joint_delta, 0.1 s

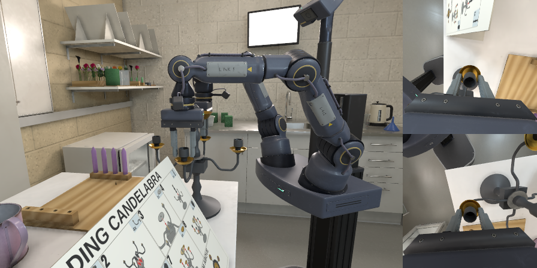R joints -26 28 4 82 -19 80 -116, 459 -62 1150, 0 0 -100, 49 87 0, 39. L joints -8 43 5 51 -23 91 79, 595 188 1147, 0 0 -100, 92 -40 0, 38. Torso joints 573. Base. Camera 724 815 1330, -27 -94 -20, -96 28 -1

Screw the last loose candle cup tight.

R523503533499485504351500 L489501474497517499621500 B500500500
